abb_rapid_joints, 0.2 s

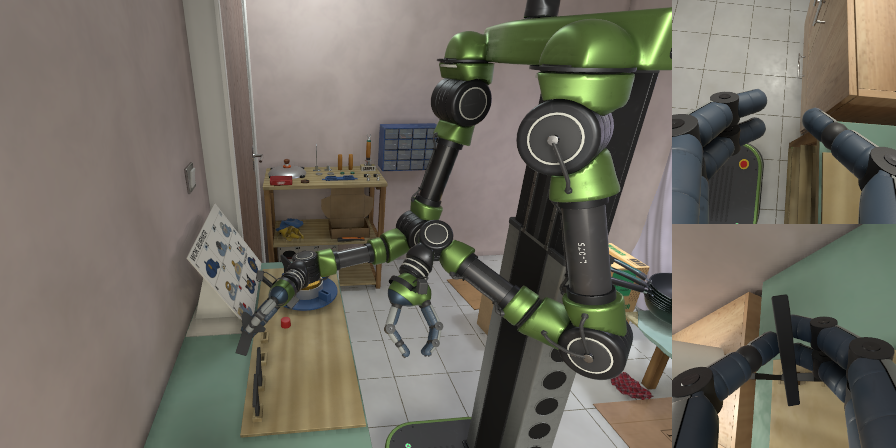R joints -11 8 76 96 -52 47, 648 31 156, 68 53 -51, 10 -75 -65, 2, tips 0 -10 144, 12 9 146, -12 9 146. L joints -47 -25 137 124 99 15, 293 220 231, 0 67 -74, 100 0 0, 26, tips 0 22 145, 12 -21 146, -12 -21 146. Torso joints 717. Base. Camera 519 831 784, -9 -91 -40, -99 10 0
T_ROB_R: MoveAbsJ [-10.8,8.3,76.4,96.4,-52.3,47.3], vmax, fine, tool0;
T_ROB_R: g_MoveTo 1.6;
T_ROB_R: Set_thumb [0.0,-9.9,143.7];
T_ROB_R: Set_index [11.5,8.5,146.4];
T_ROB_R: Set_middle [-11.5,9.1,146.2];
T_ROB_L: MoveAbsJ [-47.2,-25.4,137.4,123.9,98.7,14.9], vmax, fine, tool0;
T_ROB_L: g_MoveTo 25.7;
T_ROB_L: Set_thumb [0.0,22.3,145.3];
T_ROB_L: Set_index [11.5,-20.6,146.4];
T_ROB_L: Set_middle [-11.5,-20.6,146.4];
Set_torso [716.8];
Set_base [0.0,0.0,0.0];

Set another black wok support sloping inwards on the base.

T_ROB_R: MoveAbsJ [-7.0,12.4,73.6,90.2,-71.1,49.3], vmax, fine, tool0;
T_ROB_R: g_MoveTo 0.0;
T_ROB_R: Set_thumb [0.0,11.7,132.0];
T_ROB_R: Set_index [11.5,-11.6,136.1];
T_ROB_R: Set_middle [-11.5,-10.4,136.6];
T_ROB_L: g_MoveTo 26.1;
T_ROB_L: Set_thumb [0.0,22.7,145.2];
T_ROB_L: Set_index [11.5,-20.5,146.3];
T_ROB_L: Set_middle [-11.5,-20.5,146.3];
Set_base [0.0,0.1,0.0];
